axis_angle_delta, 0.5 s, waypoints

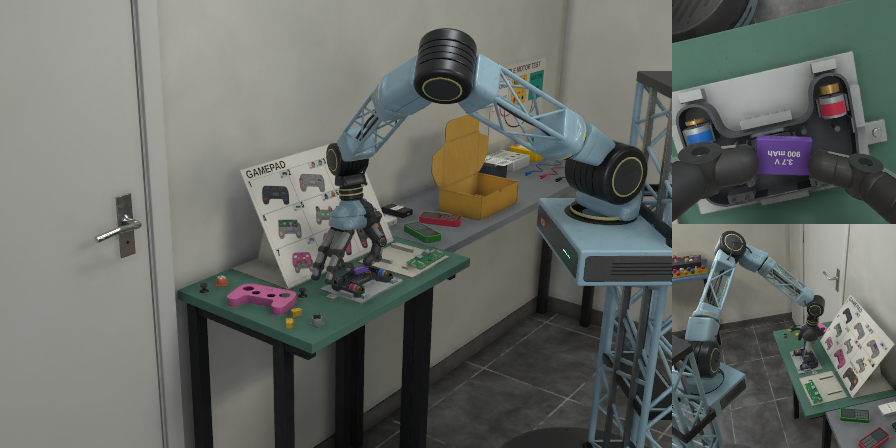R 607 -127 855, -11 14 -98, 83 55 -1, 33, tips 0 -30 158, 30 108 169, 0 27 160, -30 109 169. Camera 719 1862 1683, -3 -94 -34, -100 3 1

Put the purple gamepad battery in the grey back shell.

position: -0.3 -1.1 -1.9; rotation: -0.01 0.00 1.00 15.0; gripper: 1.8; thumb: 0.0 0.2 -0.1; index: 0.0 0.0 0.0; middle: 0.0 -0.2 -0.1; ring: 0.0 0.0 0.0
